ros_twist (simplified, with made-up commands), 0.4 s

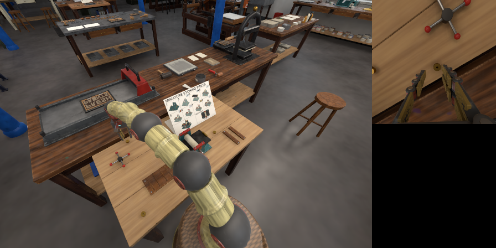R 797 230 72, 2 1 -100, 34 94 2, 43. Base. Head -29 48. Camera 52 158 905, 58 -32 -75, -48 -88 1

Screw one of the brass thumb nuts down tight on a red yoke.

twist: {linear: {x: 0.008, y: 0.026, z: -0.007}, angular: {x: -0.03, y: 0.06, z: 0.05}}
gripper: {position: 0.043}
cmd_vel: {linear: {x: 0.000, y: 0.000}, angular: {z: 0.000}}
head: {pan: 0.00, tilt: 0.00}
